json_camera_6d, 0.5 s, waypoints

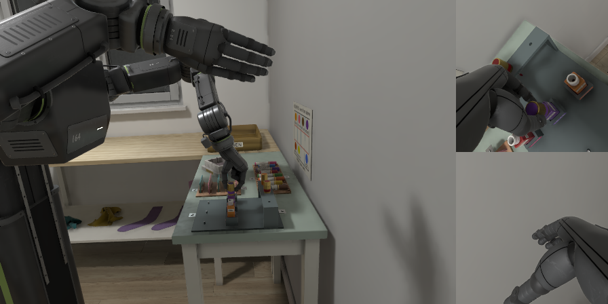R 26 -158 427, 75 -2 66, 60 45 -67, 81, tips 13 -10 103, 18 89 104, 3 90 105, -11 90 102, -24 88 86. L 9 101 818, -23 92 31, -96 -26 7, 7, tips 13 -27 104, 13 -55 105, 6 -37 54, -8 -34 50, -18 -33 45. Base. Camera 398, -6 -96 -27
{"right": {"position": [0.026, -0.158, 0.427], "rotation": [0.280, -0.895, -0.347, 0.598, 0.446, -0.666], "gripper": 0.081, "thumb": [0.013, -0.010, 0.103], "index": [0.018, 0.089, 0.104], "middle": [0.003, 0.090, 0.105], "ring": [-0.011, 0.090, 0.102], "little": [-0.024, 0.088, 0.086]}, "left": {"position": [0.009, 0.101, 0.818], "rotation": [-0.141, 0.281, -0.949, -0.963, -0.262, 0.065], "gripper": 0.007, "thumb": [0.013, -0.027, 0.104], "index": [0.013, -0.055, 0.105], "middle": [0.006, -0.037, 0.054], "ring": [-0.008, -0.034, 0.050], "little": [-0.018, -0.033, 0.045]}, "base": [0.000, 0.000, 0.000]}

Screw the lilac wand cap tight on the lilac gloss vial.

{"right": {"position": [0.026, -0.158, 0.427], "rotation": [0.279, -0.895, -0.347, 0.598, 0.445, -0.667], "gripper": 0.081, "thumb": [0.013, -0.010, 0.103], "index": [0.018, 0.089, 0.104], "middle": [0.003, 0.090, 0.105], "ring": [-0.011, 0.090, 0.102], "little": [-0.024, 0.088, 0.086]}, "left": {"position": [0.007, 0.101, 0.818], "rotation": [-0.996, 0.074, -0.050, -0.082, -0.532, 0.843], "gripper": 0.000, "thumb": [0.014, -0.042, 0.099], "index": [0.015, -0.040, 0.100], "middle": [0.006, -0.038, 0.053], "ring": [-0.008, -0.035, 0.048], "little": [-0.018, -0.035, 0.043]}, "base": [0.000, 0.000, 0.000]}
